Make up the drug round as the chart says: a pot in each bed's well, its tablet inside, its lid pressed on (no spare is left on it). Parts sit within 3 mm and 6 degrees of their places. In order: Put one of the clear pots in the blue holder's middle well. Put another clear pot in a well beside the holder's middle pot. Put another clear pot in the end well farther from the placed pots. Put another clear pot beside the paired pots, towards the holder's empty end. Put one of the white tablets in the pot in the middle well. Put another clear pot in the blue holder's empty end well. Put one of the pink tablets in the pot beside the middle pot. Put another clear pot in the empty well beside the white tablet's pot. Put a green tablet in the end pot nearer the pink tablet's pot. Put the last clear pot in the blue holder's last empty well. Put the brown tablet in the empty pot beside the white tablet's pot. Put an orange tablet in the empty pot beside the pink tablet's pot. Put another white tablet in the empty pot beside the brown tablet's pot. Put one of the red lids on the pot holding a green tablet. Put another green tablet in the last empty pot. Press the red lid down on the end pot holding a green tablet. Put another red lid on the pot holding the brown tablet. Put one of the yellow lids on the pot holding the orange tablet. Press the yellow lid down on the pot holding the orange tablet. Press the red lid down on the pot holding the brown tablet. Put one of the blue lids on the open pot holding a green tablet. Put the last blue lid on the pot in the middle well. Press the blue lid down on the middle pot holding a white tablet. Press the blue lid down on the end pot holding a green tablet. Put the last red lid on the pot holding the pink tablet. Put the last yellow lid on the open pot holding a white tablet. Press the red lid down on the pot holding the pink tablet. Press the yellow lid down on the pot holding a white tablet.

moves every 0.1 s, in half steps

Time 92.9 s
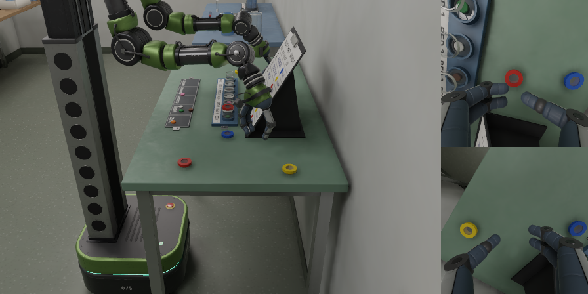C529 R528636521500600500431500572046t500468645i512531647m488531647e432578558 L537640660500600500598500518018t500518629i512483631m488483631e434578672

R574510400500480500500
R584522414500478500500
R588534431500478500500
R573546457500480500500
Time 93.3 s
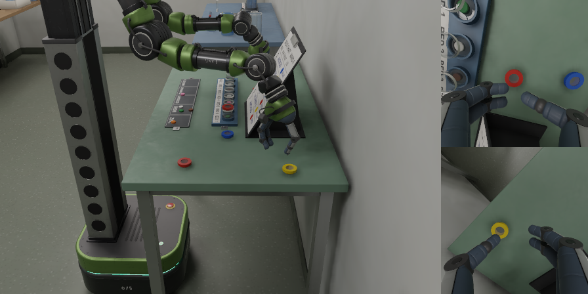C529 R542639504499600501422499563047t500468645i512531647m488531647e450570548 L537640660500600500598500518018t500518629i512483631m488483631e434578672

R551552480498482499500
R523546498
R508528503
R500512504
